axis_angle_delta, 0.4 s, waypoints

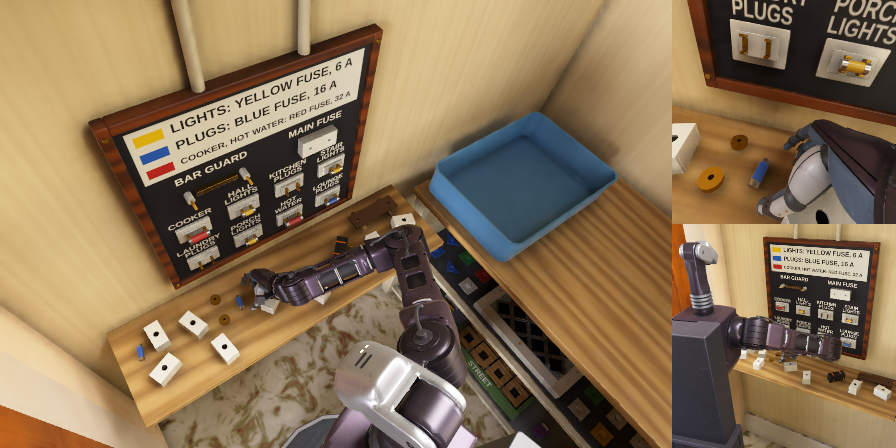R 512 -136 837, 21 45 -87, 90 -43 0, 45, tips 12 0 104, 13 78 105, 6 37 62, -8 34 55, -18 32 50. Base. Camera 95 136 1906, 31 -46 -83, -76 -65 8

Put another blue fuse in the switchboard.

position: 0.2 0.7 -0.6; gripper: 3.6; thumb: 0.0 0.6 0.0; index: -0.1 -0.5 0.0; middle: 0.0 0.0 0.0; ring: 0.0 0.0 -0.1; little: 0.0 0.0 0.0
base: 0.0 0.0 0.0
